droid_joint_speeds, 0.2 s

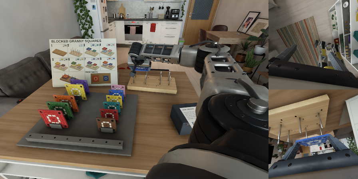R joints 90 79 -95 82 -133 69 76, 478 -650 131, 32 -63 -70, 89 46 -1, 97. L joints 114 83 -83 127 -68 112 -132, 290 330 241, 0 0 -100, 0 -100 0, 110. Torso joints 405. Base. Head -53 34. Camera 93 -71 447, 49 -66 -56, -80 -60 0

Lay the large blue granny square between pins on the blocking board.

[0.08, -0.04, -0.34, -0.05, -0.02, -0.21, 0.20, 0.21, -0.01, 0.01, -0.01, 0.01, -0.02, -0.02, -0.01, 0.00, 0.006, 0.000, 0.000, 0.00, 0.00, 0.00]
